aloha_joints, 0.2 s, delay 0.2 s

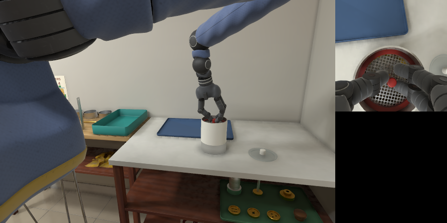R joints 111 50 -123 117 -71 -14 -117, 739 -355 160, 27 -15 -95, 0 -99 15, 7, tips 0 -15 176, 15 13 177, -15 16 179. Torso joints 710. Base. Camera -154 -566 461, 86 43 -28, 44 -90 -4
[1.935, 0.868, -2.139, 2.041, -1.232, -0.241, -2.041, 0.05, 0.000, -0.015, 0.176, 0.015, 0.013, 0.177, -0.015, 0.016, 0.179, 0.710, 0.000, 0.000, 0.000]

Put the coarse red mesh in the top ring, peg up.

[1.920, 0.868, -2.141, 2.040, -1.222, -0.257, -2.041, 0.00, 0.000, -0.012, 0.176, 0.015, 0.013, 0.177, -0.015, 0.013, 0.177, 0.710, 0.000, 0.000, 0.000]
